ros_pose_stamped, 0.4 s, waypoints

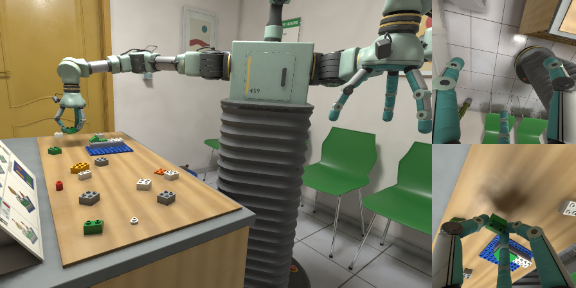R 142 -768 80, 0 0 -100, -82 57 0, 20, tips 0 -37 147, 7 5 144, -7 5 144. L 481 226 250, 0 0 -100, 0 -100 0, 142, tips 0 82 147, 71 -41 147, -71 -41 147. Base. Camera 1025 23 298, -95 -20 -23, -22 97 6
right_pose: {position: {x: 0.1419, y: -0.7683, z: 0.0802}, orientation: {x: -0.462, y: 0.887, z: -0.001, w: 0.001}}
right_gripper: {position: 0.0204}
right_thumb: {thumb_x: 0.0000, thumb_y: -0.0373, thumb_z: 0.1465}
right_index: {index_x: 0.0066, index_y: 0.0053, index_z: 0.1443}
right_middle: {middle_x: -0.0072, middle_y: 0.0052, middle_z: 0.1443}
left_pose: {position: {x: 0.4807, y: 0.2262, z: 0.2500}, orientation: {x: -1.000, y: 0.000, z: 0.001, w: 0.000}}
left_gripper: {position: 0.1421}
left_thumb: {thumb_x: 0.0000, thumb_y: 0.0820, thumb_z: 0.1466}
left_index: {index_x: 0.0711, index_y: -0.0410, index_z: 0.1465}
left_middle: {middle_x: -0.0711, middle_y: -0.0410, middle_z: 0.1465}
base: {forward: 0.0000, left: 0.0000, turn_left: 0.000}

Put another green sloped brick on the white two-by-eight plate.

right_pose: {position: {x: 0.1343, y: -0.7113, z: 0.0918}, orientation: {x: -0.147, y: 0.989, z: -0.002, w: -0.001}}
right_gripper: {position: 0.0056}
right_thumb: {thumb_x: 0.0000, thumb_y: -0.0245, thumb_z: 0.1434}
right_index: {index_x: 0.0036, index_y: -0.0037, index_z: 0.1413}
right_middle: {middle_x: -0.0042, middle_y: -0.0038, middle_z: 0.1413}
left_pose: {position: {x: 0.4811, y: 0.2259, z: 0.2496}, orientation: {x: -1.000, y: 0.000, z: 0.001, w: 0.000}}
base: {forward: 0.0000, left: 0.0001, turn_left: 0.000}
